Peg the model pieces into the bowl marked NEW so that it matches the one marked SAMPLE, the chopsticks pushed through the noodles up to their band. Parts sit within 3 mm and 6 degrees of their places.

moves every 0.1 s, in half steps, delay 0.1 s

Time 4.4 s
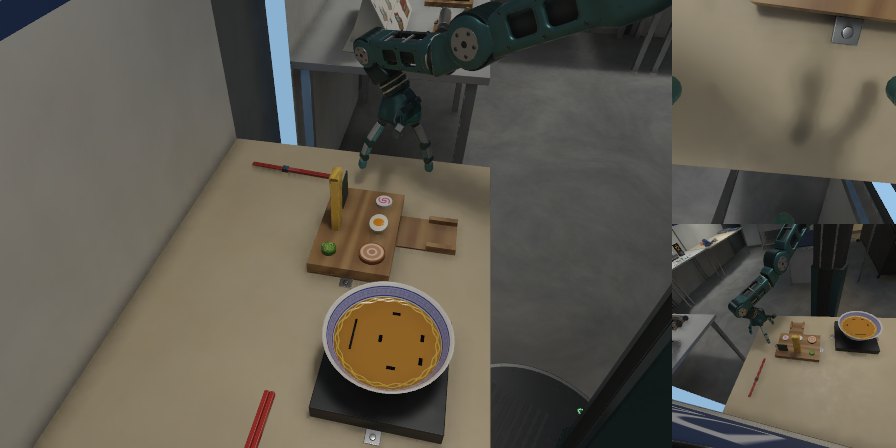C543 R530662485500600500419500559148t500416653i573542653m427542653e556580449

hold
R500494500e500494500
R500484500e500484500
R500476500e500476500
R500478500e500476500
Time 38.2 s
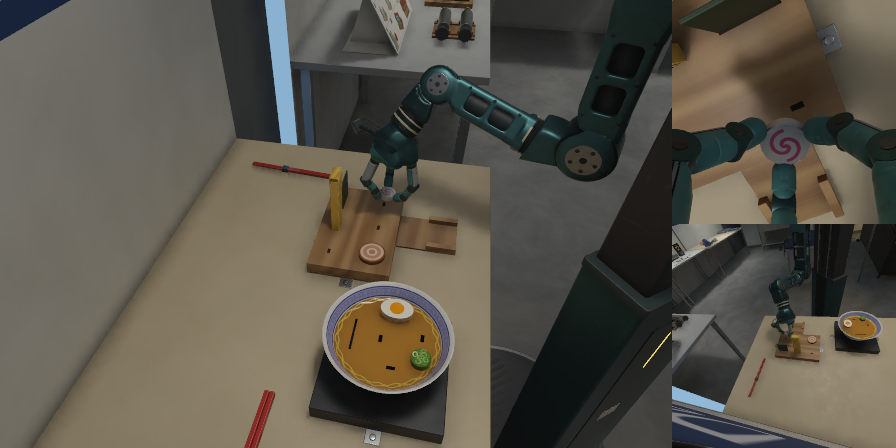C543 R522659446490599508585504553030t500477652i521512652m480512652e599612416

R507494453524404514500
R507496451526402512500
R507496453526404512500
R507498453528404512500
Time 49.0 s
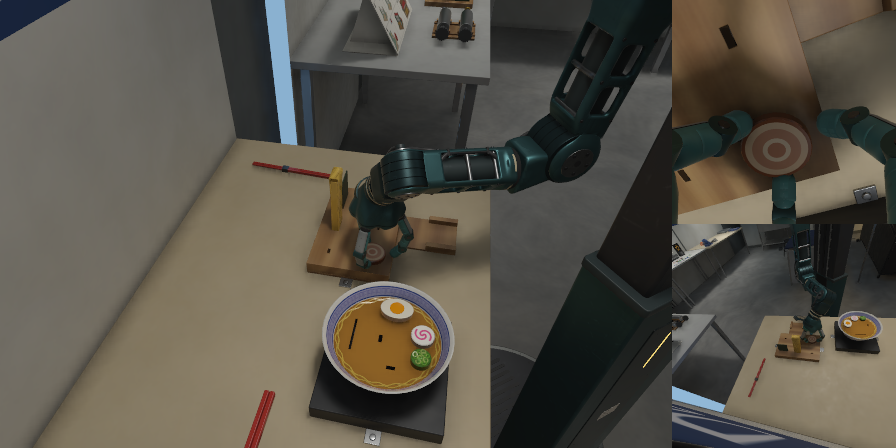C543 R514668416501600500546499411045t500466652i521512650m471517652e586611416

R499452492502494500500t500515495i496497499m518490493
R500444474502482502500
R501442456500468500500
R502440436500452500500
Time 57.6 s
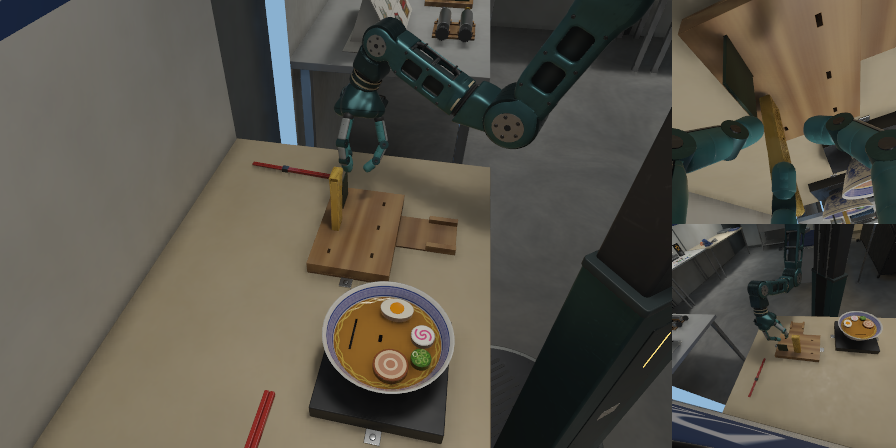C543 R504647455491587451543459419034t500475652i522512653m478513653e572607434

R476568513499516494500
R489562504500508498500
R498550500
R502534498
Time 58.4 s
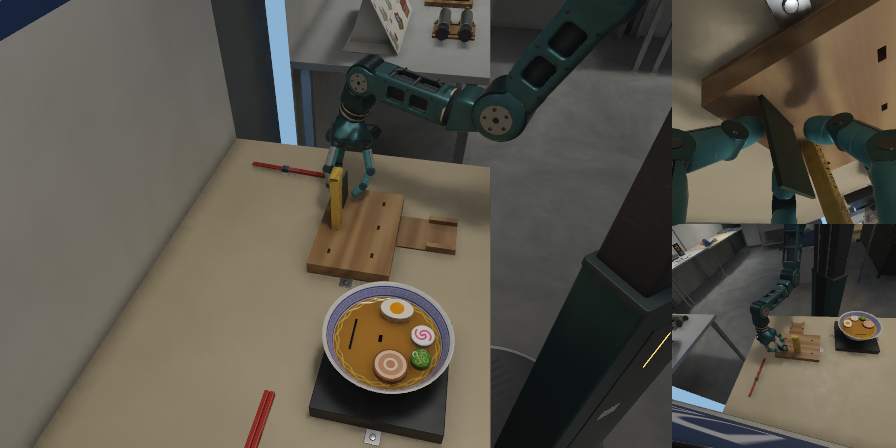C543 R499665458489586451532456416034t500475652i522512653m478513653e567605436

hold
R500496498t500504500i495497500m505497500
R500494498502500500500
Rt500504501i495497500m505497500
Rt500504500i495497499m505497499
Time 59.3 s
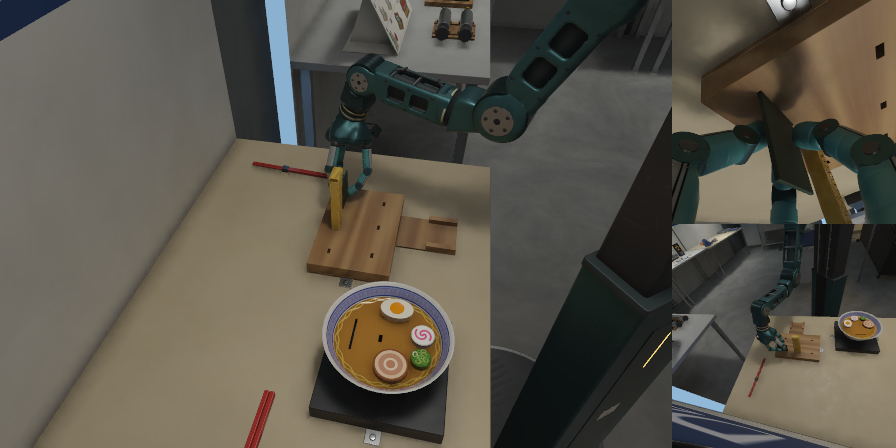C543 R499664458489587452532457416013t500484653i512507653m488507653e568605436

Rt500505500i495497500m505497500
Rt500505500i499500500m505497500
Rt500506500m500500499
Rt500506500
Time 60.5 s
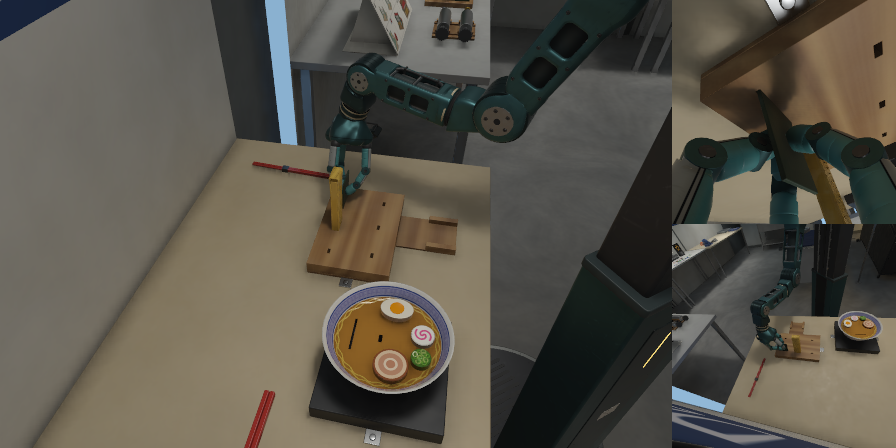C543 R499663458489587452532457416000t500493651i509505653m494503651e568605436

R496452499
R481438491498498500500
R466430481
R454424469496496497500
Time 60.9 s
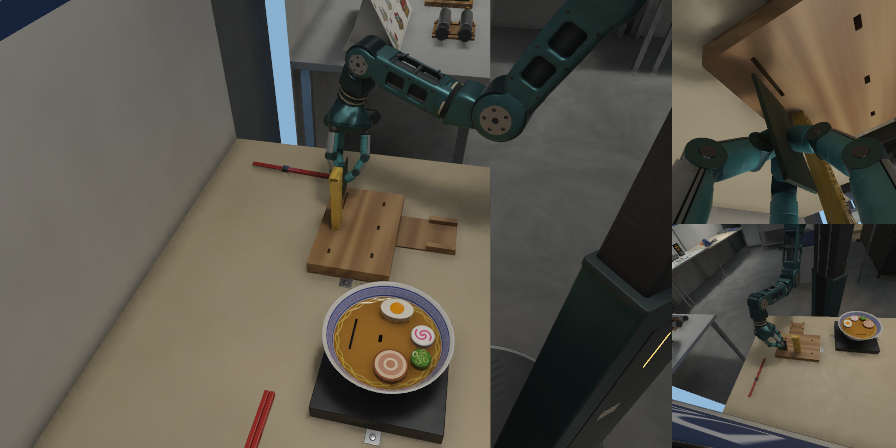C543 R497651456489587451533457416000t500493651i509505653m494503651e564604437

R448424456496496497500
R455434439496496499500
R466448420496498499500
R486466405496500499500
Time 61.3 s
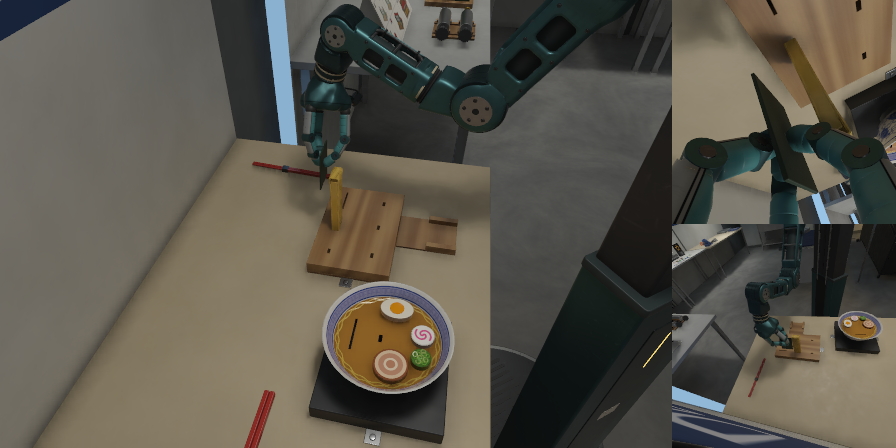C543 R487636445491586449534455418000t500493651i509505653m494503651e555600435

R501482397496500501500
R512492395
R518496395498500502500
R520496396
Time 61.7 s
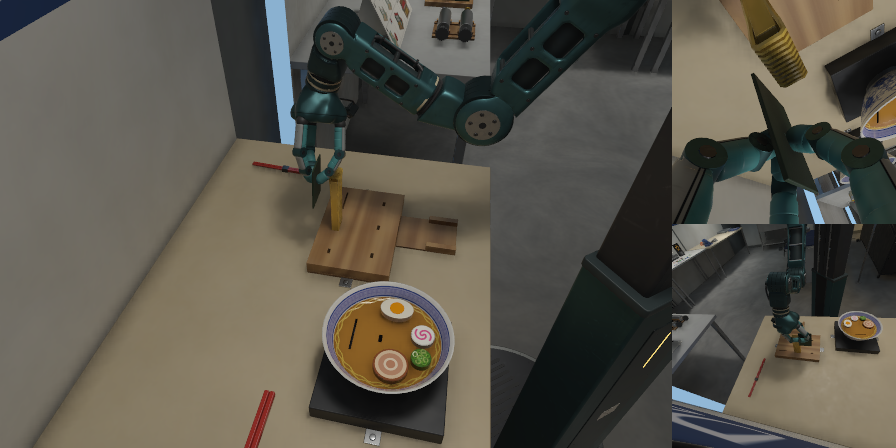C543 R487632422490585448534454418000t500493651i509505653m494503651e558603425

R522498396496500501500
R526500397
R528500397496502499500
R526500397
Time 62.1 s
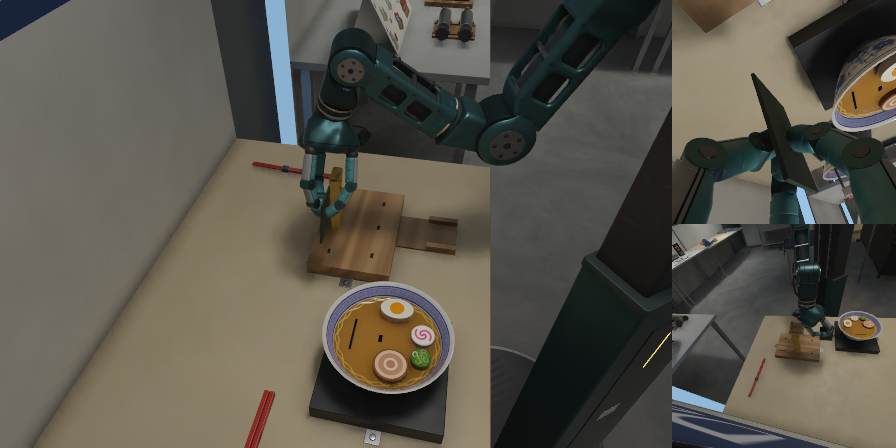C543 R492632399489584447534453419000t500493651i509505653m494503651e564606417

R526502397498502500500
R526504397
R525506401498500502500
R523514413496500501500
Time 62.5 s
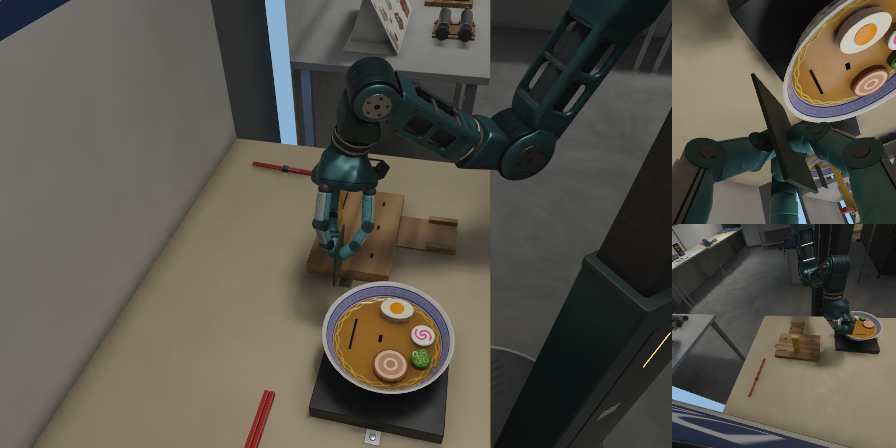C543 R497632379488583446533452419000t500493651i509505653m494503651e566606411

R519522430
R511528457
R505532479
R503526494
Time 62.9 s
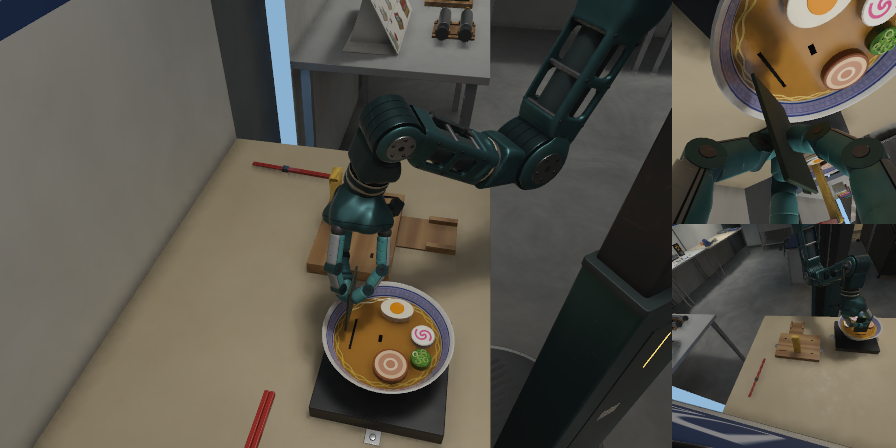C543 R501638363487582445533451419000t500493651i509505653m494503651e569607406

R500514500
R500506500
hold
hold
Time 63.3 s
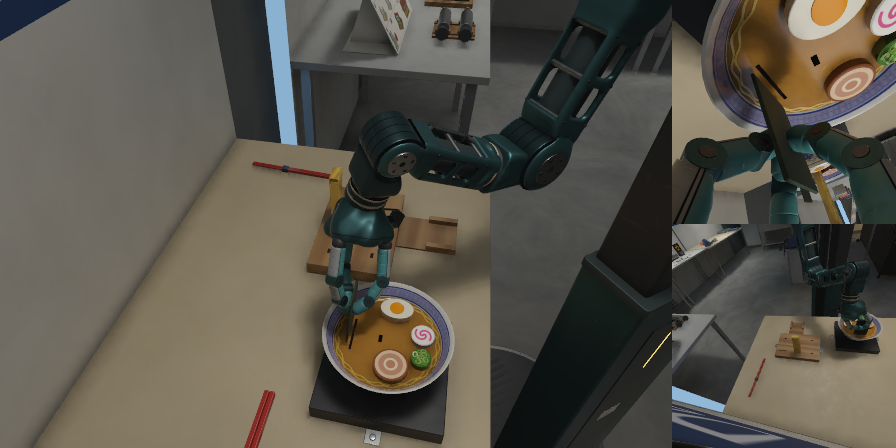C543 R501641363487582445533451420000t500493651i509505653m494503651e570607407

hold
R500500500498500498500
R499502496493498491500
R499504496493498491500
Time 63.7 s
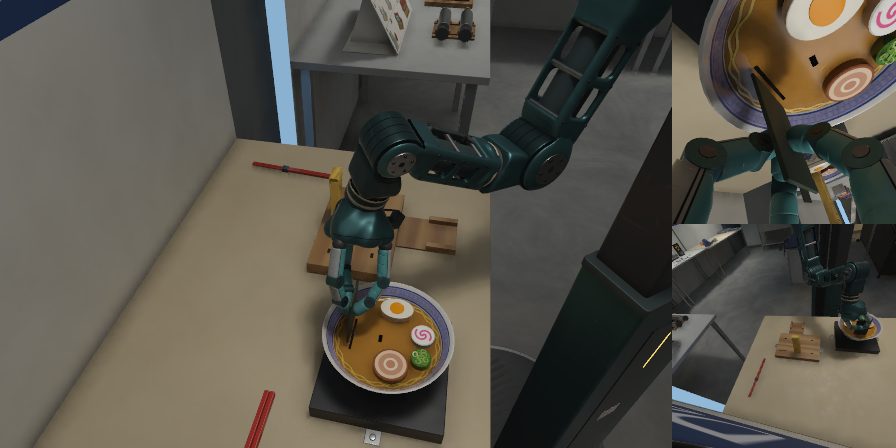C543 R501641362490581443532448421000t500493651i509505653m494503651e569607407

R500504498497498495500
R502504500
R500506500
R500506500
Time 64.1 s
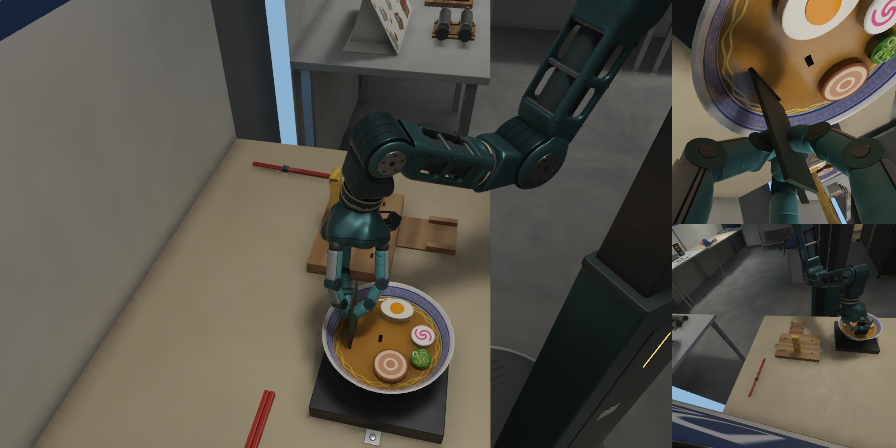C543 R501642362492581441532446422000t500493651i509505653m494503651e568607407

R500506500
R502506502
R501504504
R500502502502500500500
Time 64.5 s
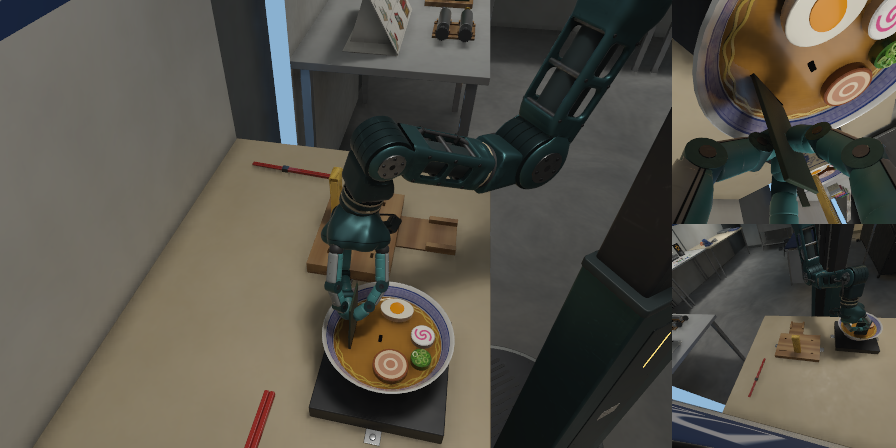C543 R501643362492581441532446422000t500493651i509505653m494503651e569607407

R500504498504500499500
R499506494509500497500
R499508494510500498500
R499508494508500499500
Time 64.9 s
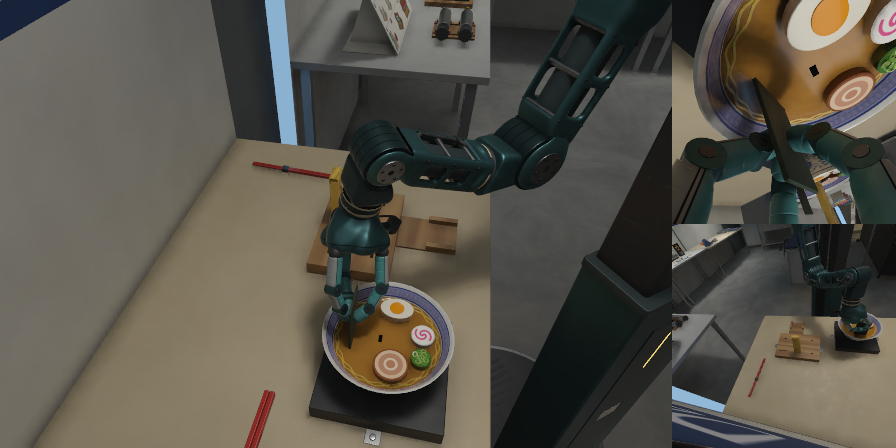C543 R501645361494584446531450419000t500493651i509505653m494503651e568606405

R499508496506500499500
R500510498
R500510500
R500510500
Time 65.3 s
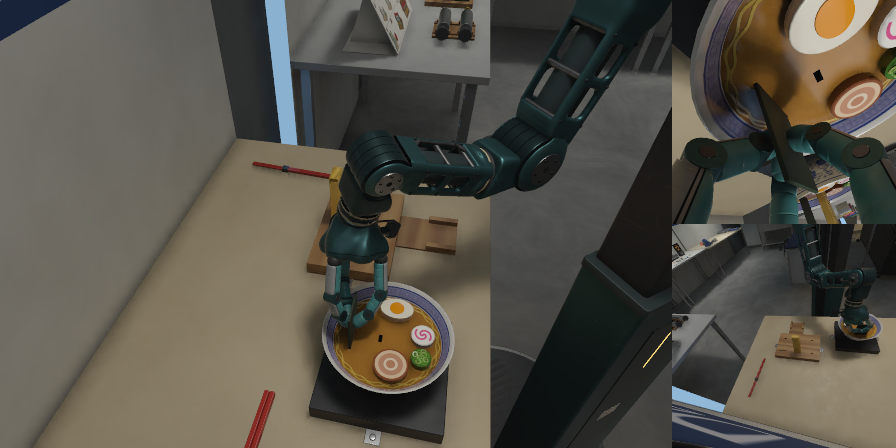C543 R501647361494585448531452418000t500493651i509505653m494503651e567606404

R500510500
R500508500
R500504500
hold
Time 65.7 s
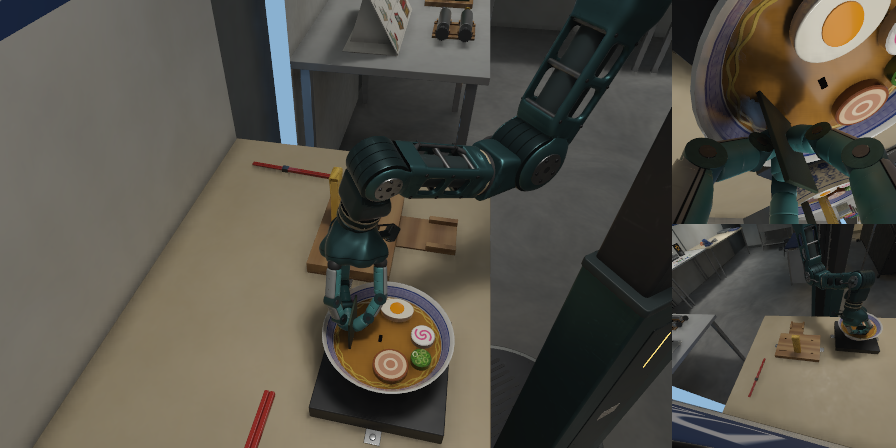C543 R501648361494585448531452418000t500493651i509505653m494503651e567606405

hold
Rt500513492i479488486m518490487
Rt500505496i489493492m508495494
Rt500495500i500500498m497502499
Rt500492501i504502500m493504501
Rt500492502i504502500m492505502
Rm493504502
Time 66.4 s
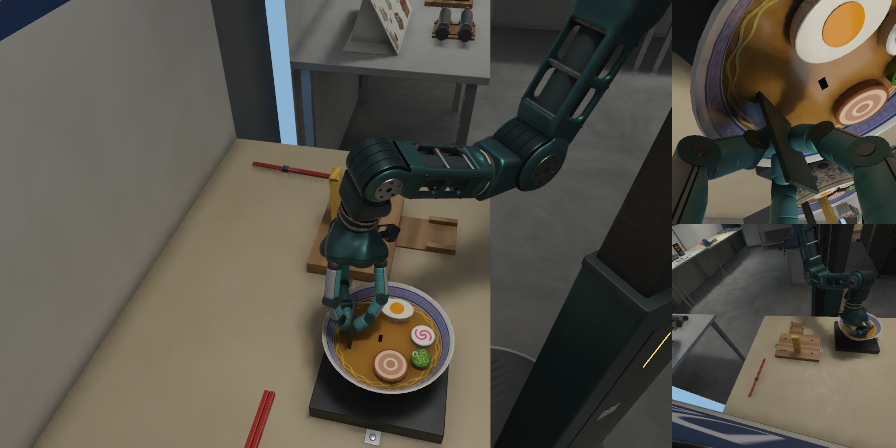C543 R501648361494585448531452418009t500487652i512507652m490506651e567606405

Rt500499500m497502501
Rm499500500
Ri499500500m501499500
hold
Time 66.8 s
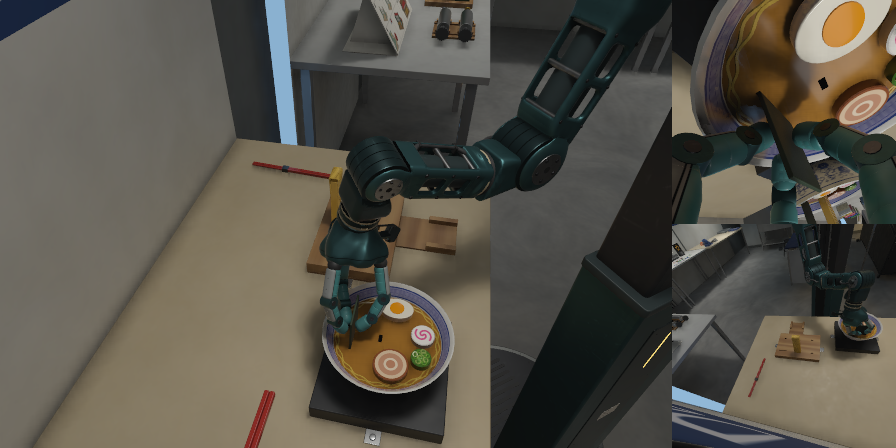C543 R501648361494585448531452418016t500485652i514508652m486508653e567606405

hold
R500488500t500494500i505503500m495503500
R500472500t500488500i510506500m490506500
R500456500t500485500i514508500m486508500
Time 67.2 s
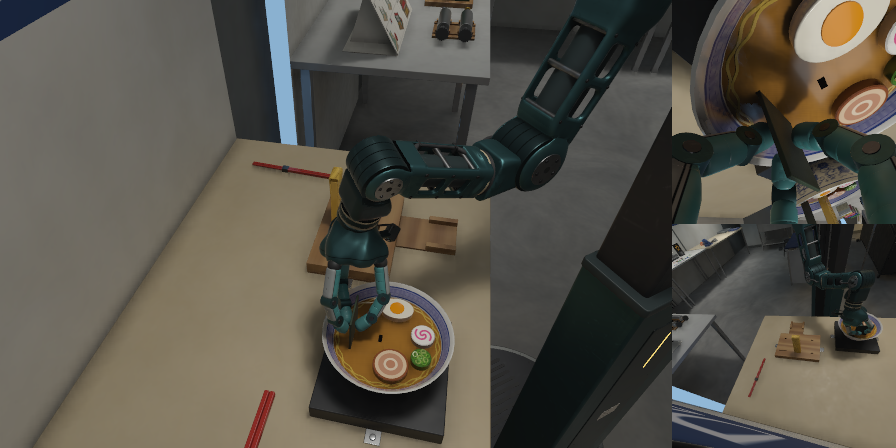C543 R501646361494585448531452418020t500481652i516509652m484509653e567606404

R499446506502500500500t500489500
R497446530508494503500
R493454558513488508500
R492470582519484511500
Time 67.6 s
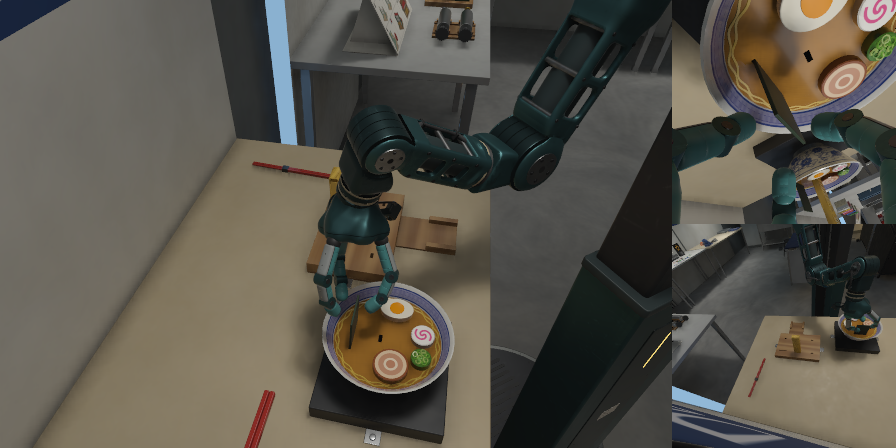C543 R500635365493587451535456417047t500468652i527516652m472516653e565605405

R492484596523484511500
R493492600525482510500
R493494600527482510500
R491496598527482510500
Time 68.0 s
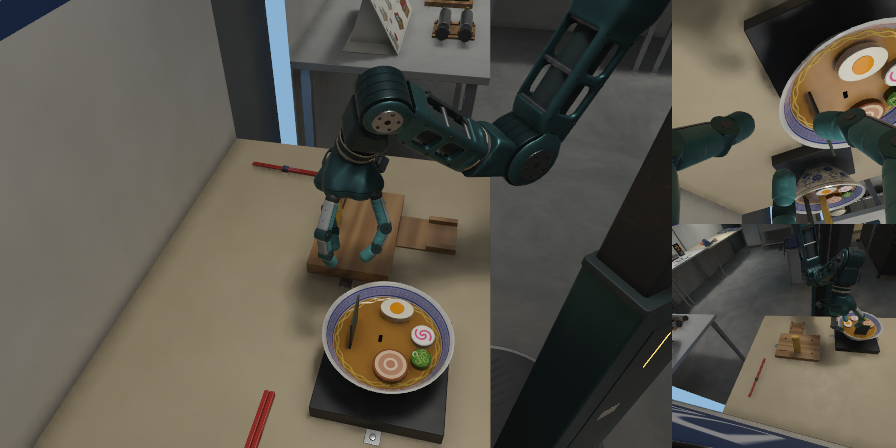C543 R499632387492594466548474417048t500468652i528516652m472516653e567606410

R491498598525484510500
R493498600525484510500
R493498600527482510500
R493502598527482508500
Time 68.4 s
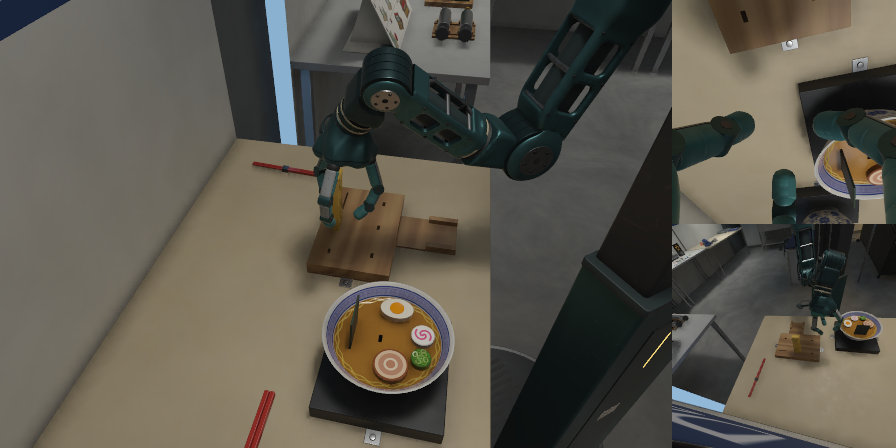C543 R497631406489597480559491420048t500468652i528516652m472516653e569608414

R495506598525484508500
R498520595525484506500
R501536585523486506500
R502556555514490504500
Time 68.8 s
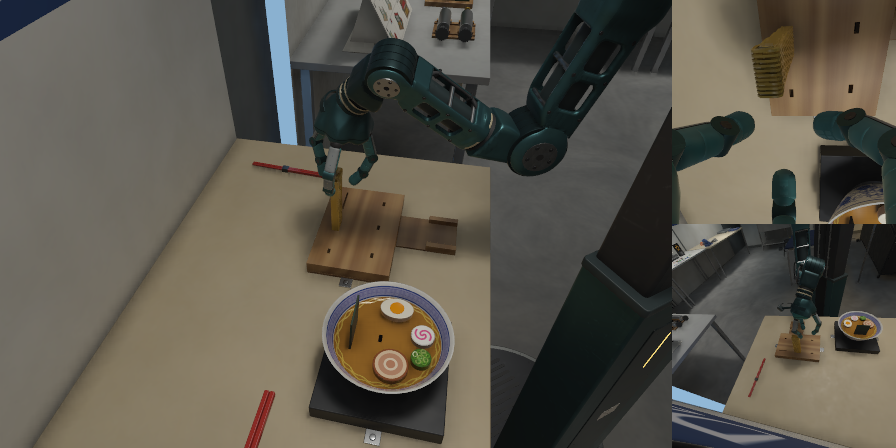C543 R496634431485599500570510429048t500468652i528516652m472516653e577610419

R500566524506496503500
R499562506
R500550498
R501532496
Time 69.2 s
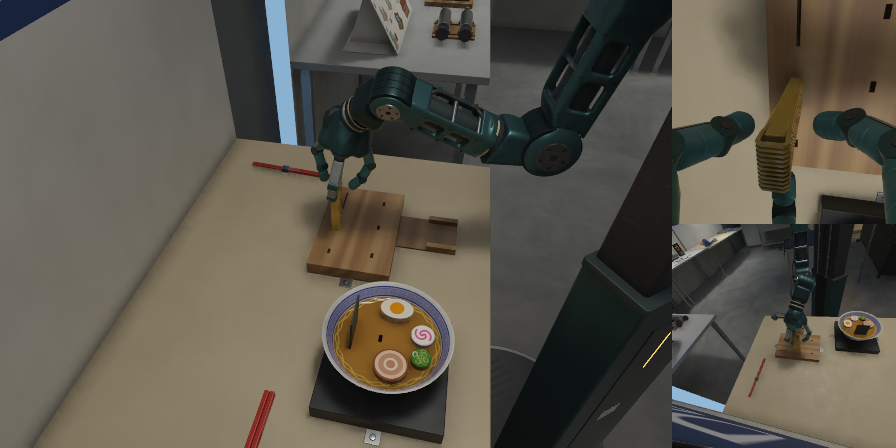C543 R496647436484599504572514432048t500468652i528516652m472516653e582611419

R500518498
R500508500
hold
hold
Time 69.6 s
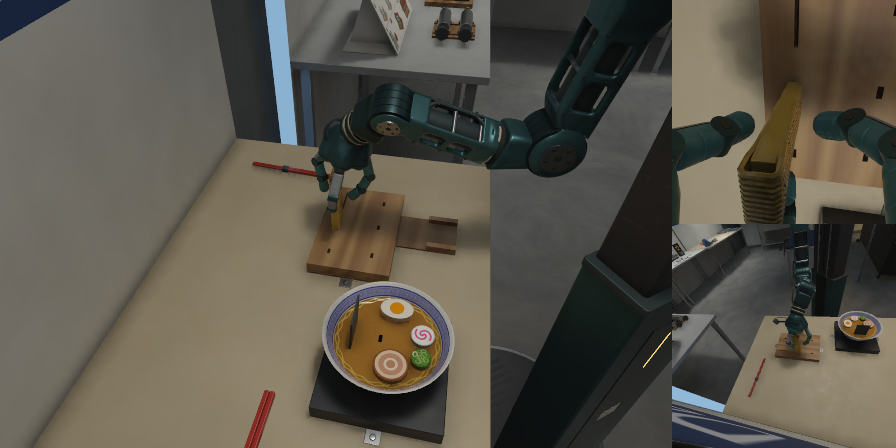C543 R496651436483599504572515432048t500468652i528516652m472516653e583611419

R498500500502500500500t500502500i498499500m503498500
R496502499502498500500t500505500i496498500m505497500
hold
Rt500505500i496498500m505497500
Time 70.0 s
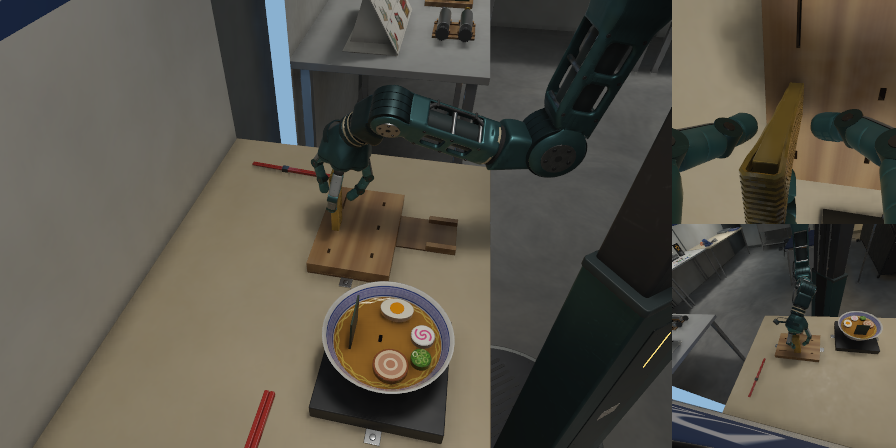C543 R495651436483598504572515433040t500472652i525514652m476514653e583611419

Rt500505500i496498500m505497500
Rt500505500i496498500m505497500
Rt500505500i496498500m505497500
Rt500505500i496498500m505497500
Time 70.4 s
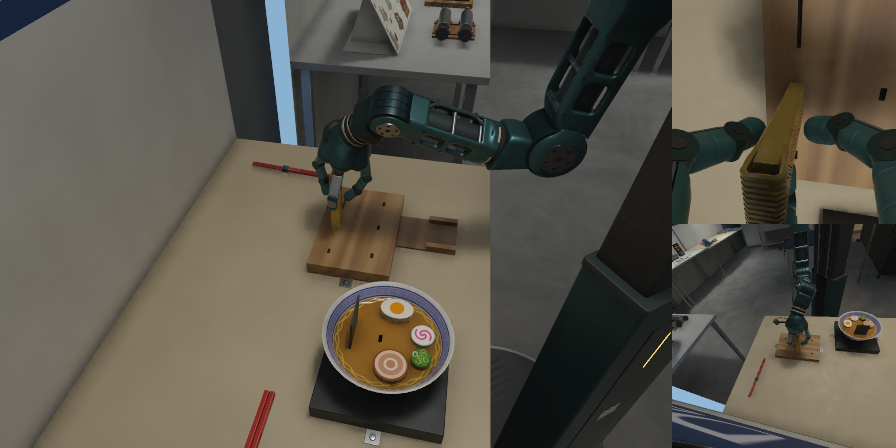C543 R495651436483598504572515433028t500478652i521512652m481511653e583611419

Rt500505500i496498500m505497500
Rt500505500i496498500m505497499
Rt500505500i496498500m505497499
Rt500505500i496498500m501500500
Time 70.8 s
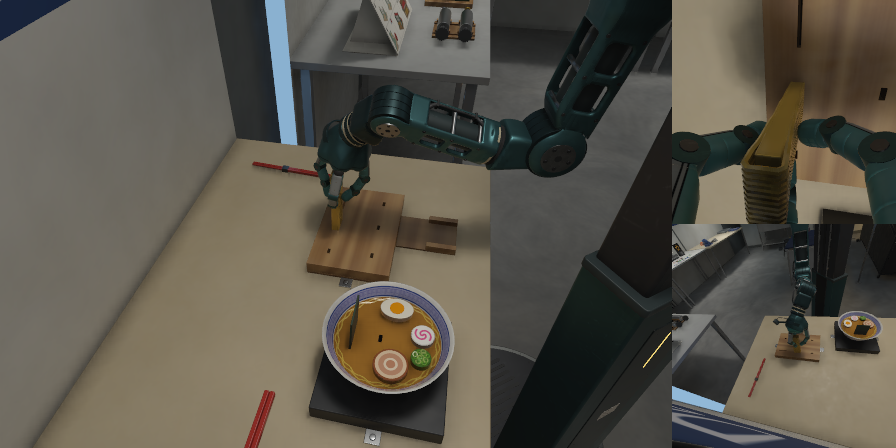C543 R495651436483598504572515433018t500484653i517510653m486508653e583611419

Rt500501500i499499500m501499500
Rt500507496i491495495m510494494
Rt500512493i484491490m517490489
Ri485491491m516491490
R500498500i486492492m514492492
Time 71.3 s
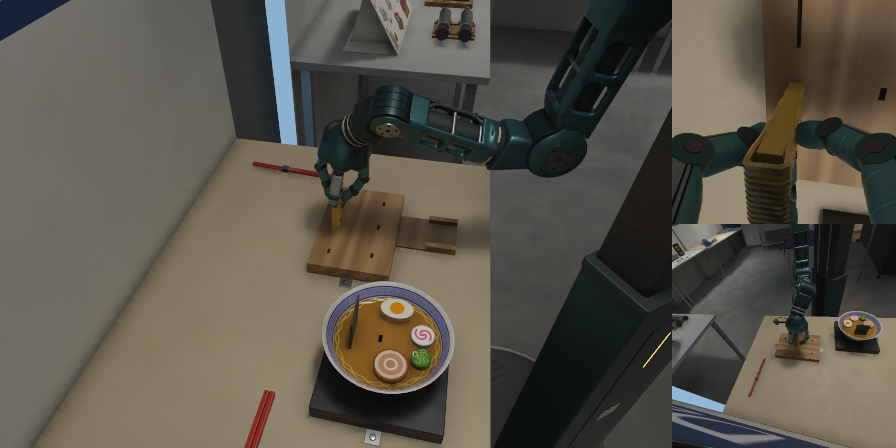C543 R496651436483598504572515433014t500485652i515509652m488507651e583611419

R500490500
R500480500
R500464498
R501452490
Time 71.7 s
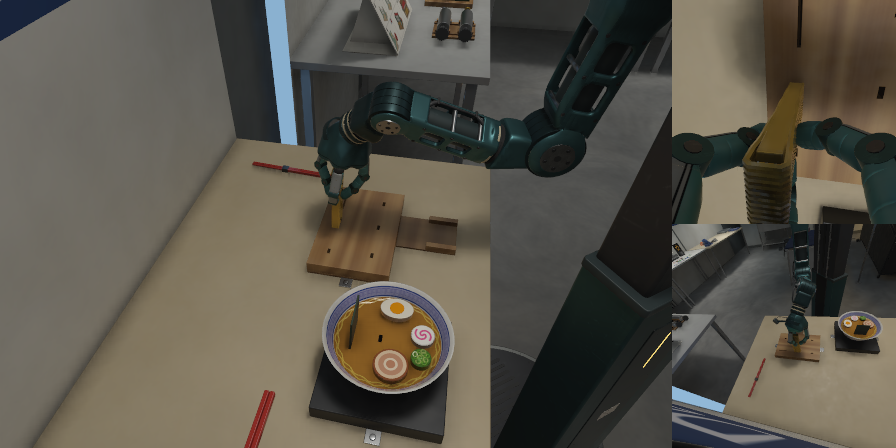C543 R496648436483598504572515433014t500485652i515508652m488507651e582611419

R507450467t500513494i484491491m516491491
R515452444500498500500t500514492i482490489m518490489
R520456422t500516492i480489488m519489488
R522460408500498500500
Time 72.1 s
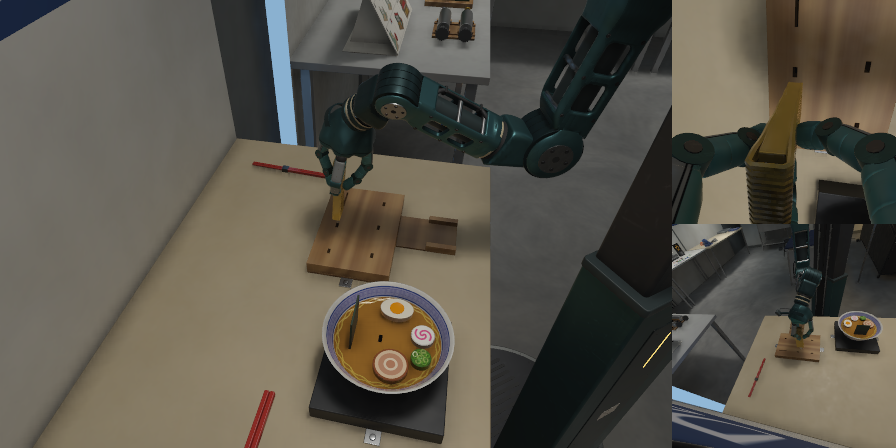C543 R498638427483598504573516433013t500486652i515508652m489507651e581611417

R523464404500496500500
R523466404
R523468402500498498500
R523470402500496498500
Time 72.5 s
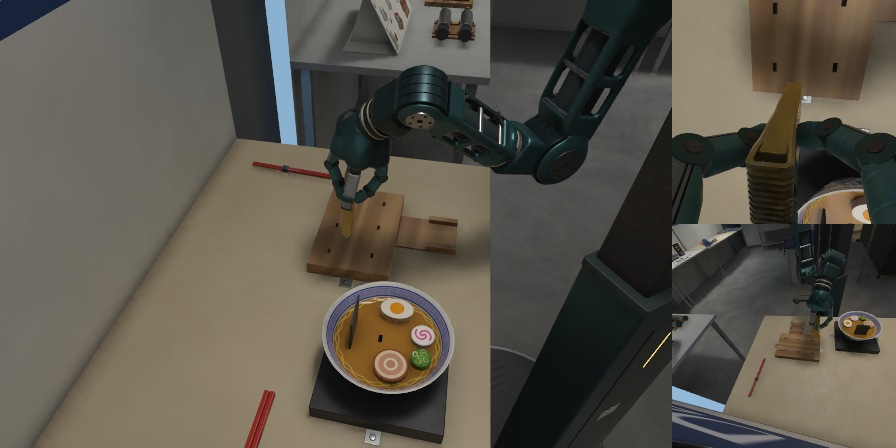C543 R503630406482598504574517435013t500486652i515508652m489506651e578610411

R523470400500496500500
R523470400
R523474400
R521480400498498500500
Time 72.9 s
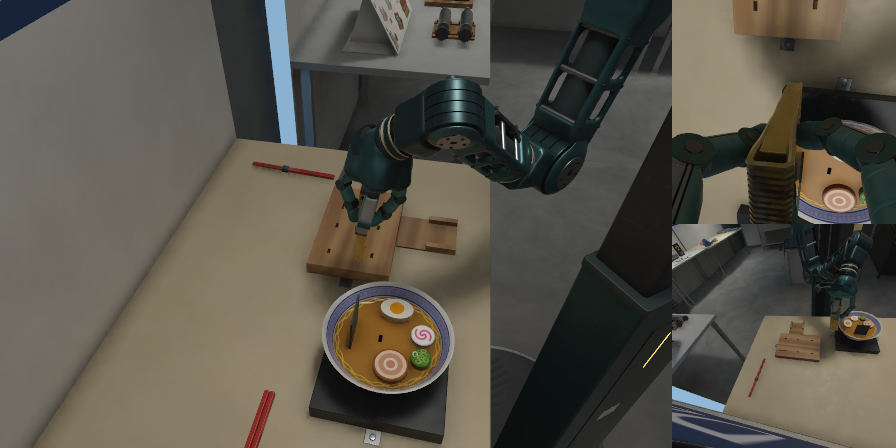C543 R508623384481598505575517436013t500486652i515508652m489506651e574607401

R518488397
R515494399498502500500
R513508417498506498500
R510522437499510496500
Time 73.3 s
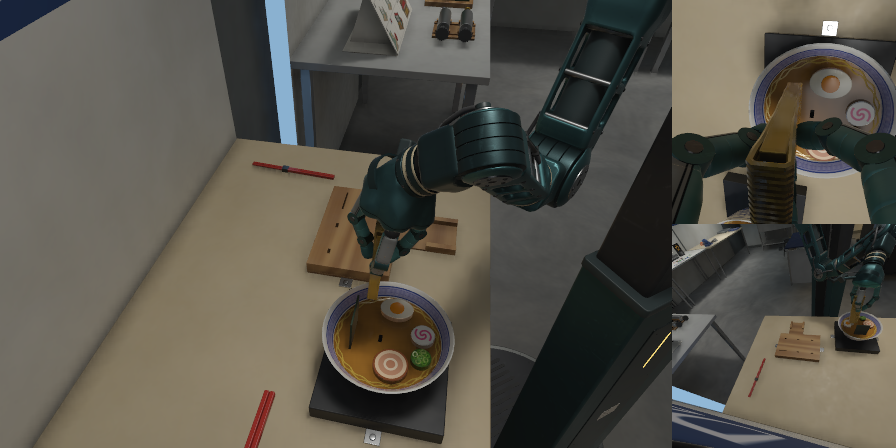C543 R511621362481598504575517436013t500486652i515508652m489506651e571603390

R503534466
R501536490
R502528502
R502514502
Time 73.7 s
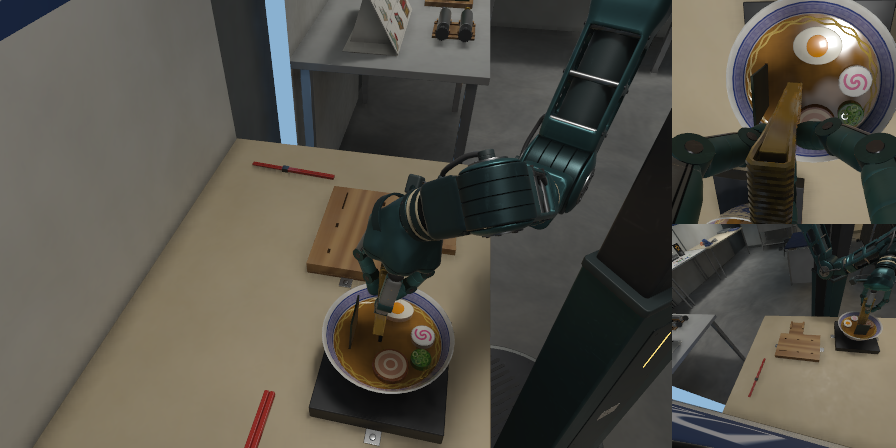C543 R512628356483598505572516433013t500486652i515508652m489506651e572603388

R500506502
hold
hold
hold
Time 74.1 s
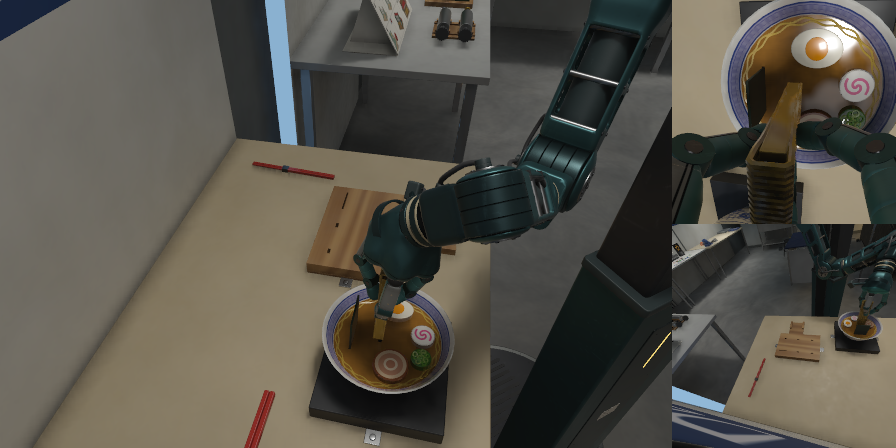C543 R512630356483598504572515433013t500486652i515508652m489506651e572603389

hold
R498500500501500496500
R498504498503500492500
R498506498
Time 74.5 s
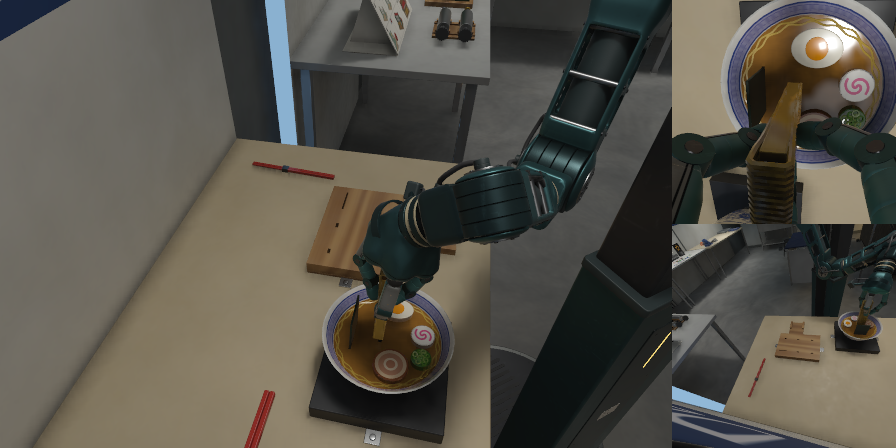C543 R512630356485599505573514433013t500486652i515508652m489506651e571602388

R500506498
R500506500
R502506500
R502508500
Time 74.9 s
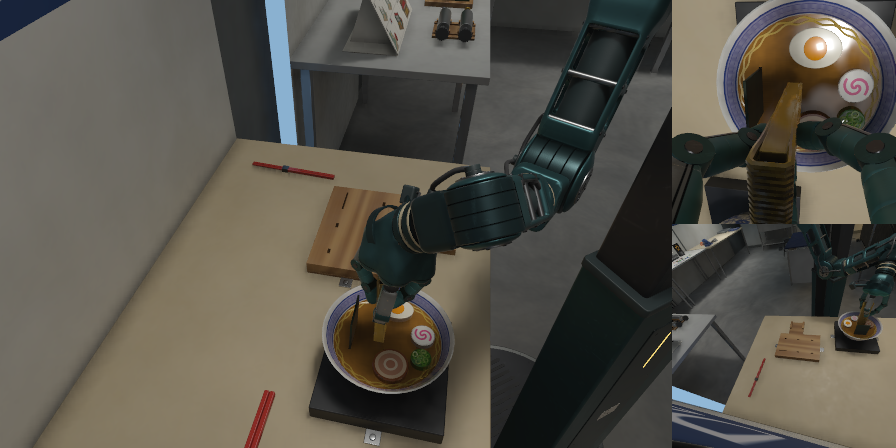C543 R512632356487599506573514433013t500486652i515508652m489506651e571602388

R500510500
R500510500
R500510500
R500510500
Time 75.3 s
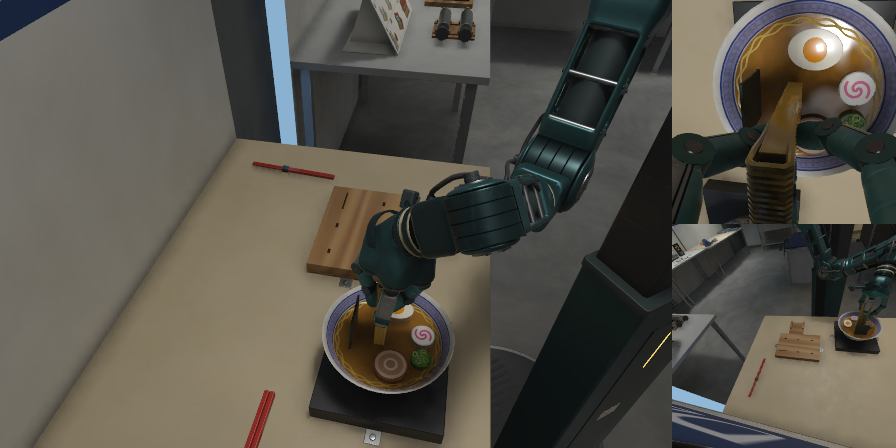C543 R512634356487599506573514433013t500486652i515508652m489506651e571603389

R500508500
R500504500
hold
hold
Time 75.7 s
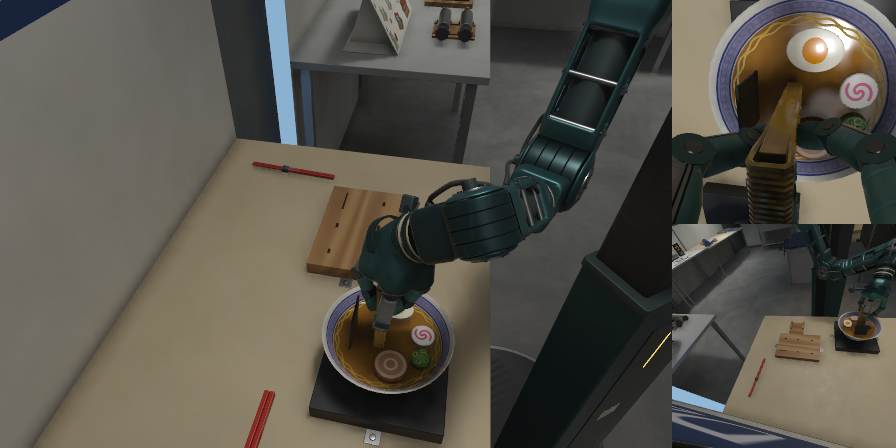C543 R512635356487599506573514433013t500486652i515508652m489506651e572603389

R500500500t500511494i483490490m515492491
Rt500493503i501500501m497502502
Rt500463507i529516507m474515507
Rt500446504i552530503m453527505
Rt500448498i545526500m448530499
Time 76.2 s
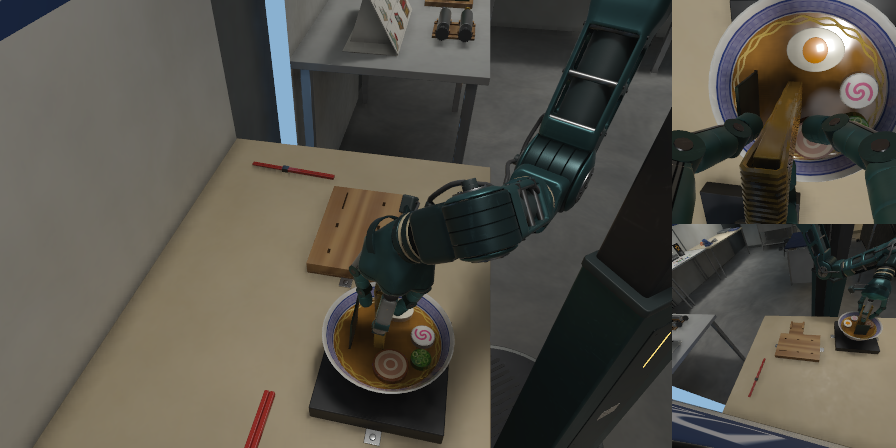C543 R512635356486599506573514433073t500451659i540523659m465520658e572603389

Rt500467494i532518494m467519496
Rt500483496i516509495m480512494
hold
Rt500496499
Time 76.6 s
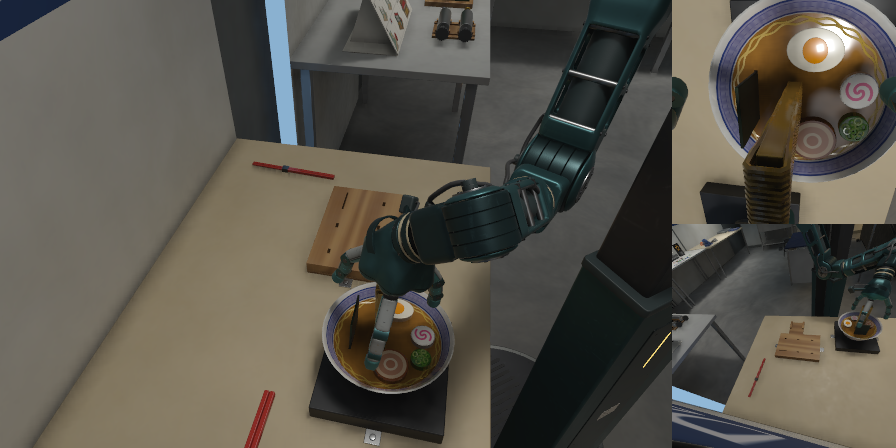C543 R512635356486599506573514433148t500417653i572541653m429541653e572603389

Rt500497499
hold
R500494500t500510500i496498500m504497500
R500480500t500514500i491495500m509495500
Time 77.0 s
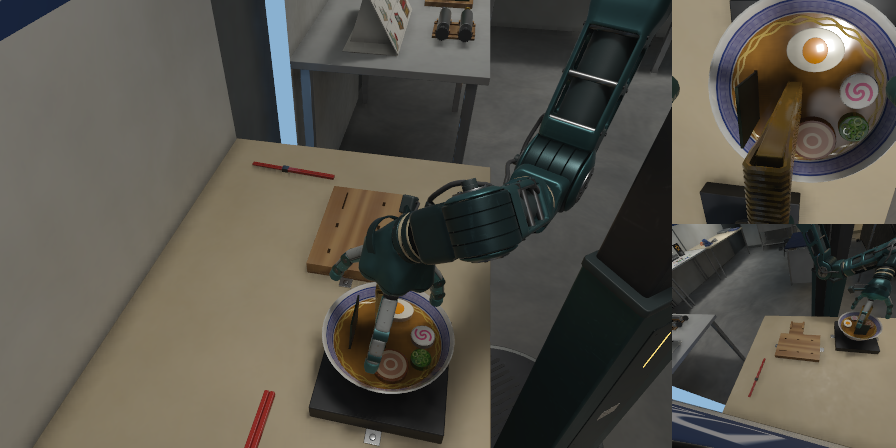C543 R512635356486599506573514433148t500418653i571541653m429541653e572603389

R499464504t500512500i490494500m510494500
R497452510t500507500i491495500m510494500
R488454528500502502500t500505500i491495500m510494500
R477468561499506504500t500504500i491495500m510494500
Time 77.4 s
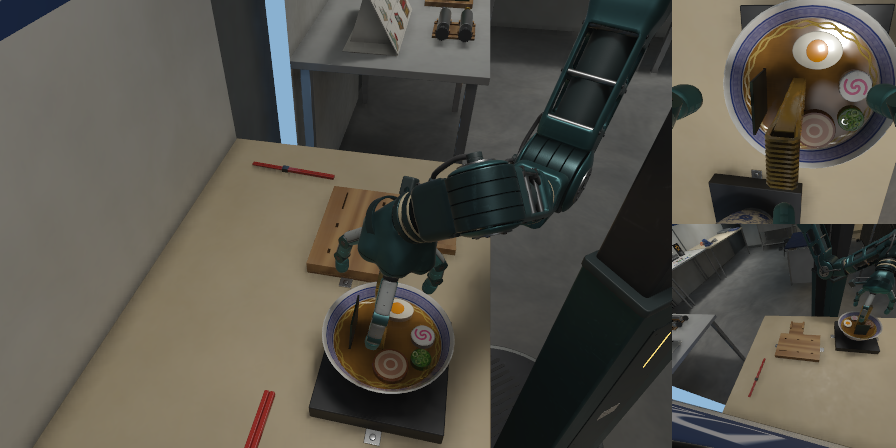C543 R511626359486599505572514432119t500432653i559534653m442533653e570602388

R468484588498512502500t500505500i491495500m510494500
R467494600496518499500t500507500i491495500m510494500
R466498604496522499500t500508500i491495500m510494500
R468500606496526497500t500508500i490494500m510494500
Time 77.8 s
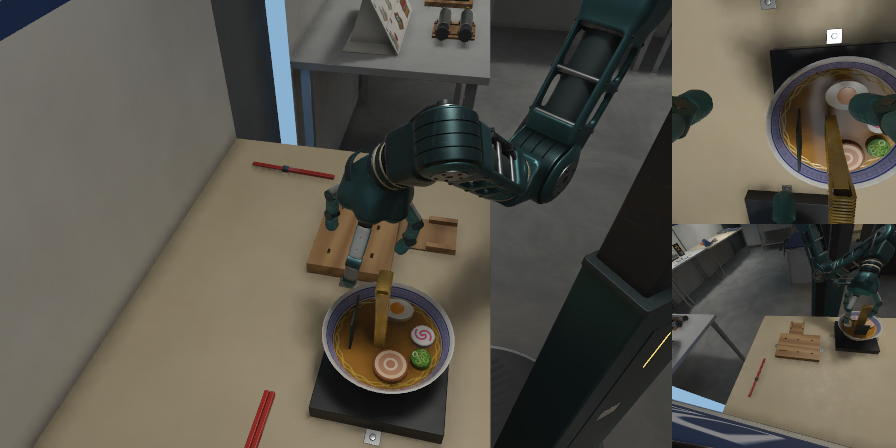C543 R504624380486599504563512424096t500440653i548528653m455526653e567604397

R470498607496528497500t500508500i490494499m510494495
R470498605498526498500t500508500i490494494m510494490
R468500604498526498500t500508500i489494489m510494486
R468500606498528498500t500510497i489494485m504498493
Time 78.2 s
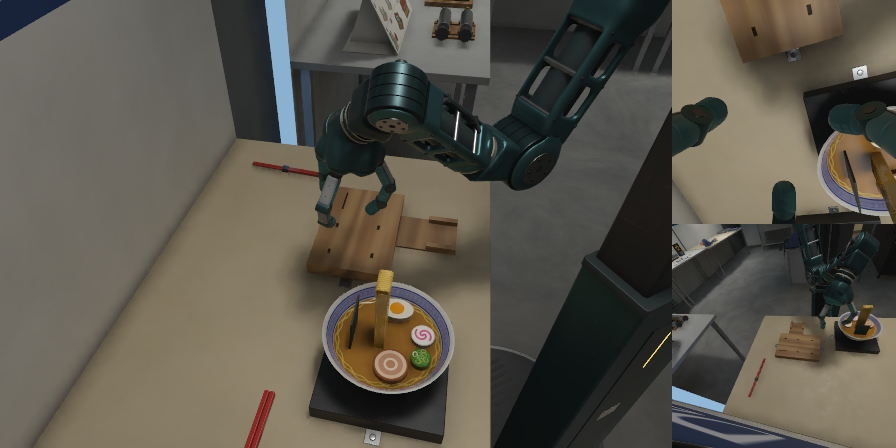C543 R498624400489599504549509413071t500449653i536521649m467519645e564605404

R470500607498528498500t500512492i497498494m504498494
R470498605498526498500t500512489i497498495
R470500605498526498500t500511488i501500500m500500499
R468498606498528498500t500507498i495497496m504498498
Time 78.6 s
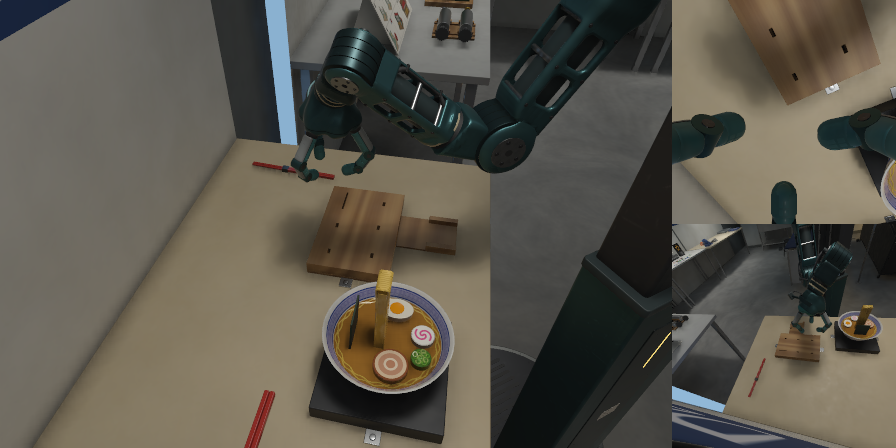C543 R491624423492600503530506405051t500464643i528516638m472516637e558603412

R468498606498528498500t500497503i500500498m501500499
R468498606498526498500t500499500i500500499
R470500605498526498500t500502495i499499499m501499499
R470500605498526498500t500505496i493496497m506496497
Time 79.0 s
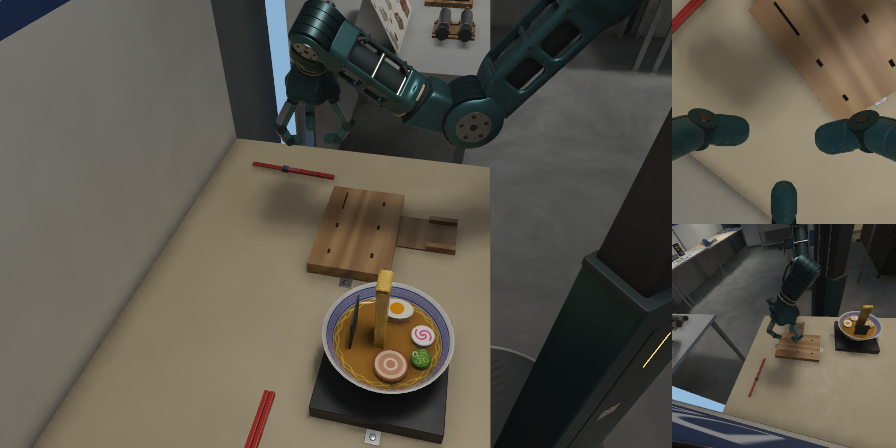C543 R484624450495600502508503400047t500467640i527515636m473515636e546596424

R470500605498528498500t500501497i501500500m499500500
R468500604498528498500t500500498
R470500603498526498500i504502502
R471502597498524498500
